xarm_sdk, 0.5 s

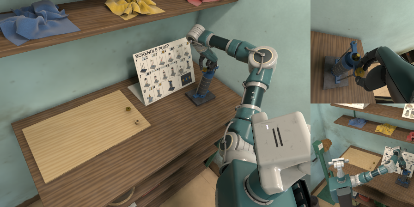R 162 -694 239, 0 0 -100, -98 -22 0, 20, tips 14 30 124, 24 66 125, 6 65 125, -10 41 57, -22 41 52. Base. Camera 340 260 886, 4 -69 -72, -98 -18 12
arm.set_servo_cartesian([162.4, -693.9, 239.2, 180.0, -0.2, -77.2])
arm.set_gripper_position(179)
arm.move_thumb(14.5, 30.1, 123.9)
arm.move_index(23.7, 65.6, 125.4)
arm.move_middle(5.5, 65.0, 124.7)
arm.move_ring(-9.8, 41.5, 56.7)
arm.move_little(-21.6, 40.7, 51.7)
base.move(0.0, 0.0, 0.0)

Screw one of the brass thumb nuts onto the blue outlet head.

arm.set_servo_cartesian([161.5, -693.4, 239.0, 180.2, -0.1, -37.5])
arm.set_gripper_position(209)
arm.move_thumb(14.4, 28.6, 123.9)
arm.move_index(23.7, 66.6, 125.5)
arm.move_middle(5.5, 66.2, 124.7)
arm.move_ring(-9.8, 41.1, 58.4)
arm.move_little(-21.4, 40.5, 52.5)
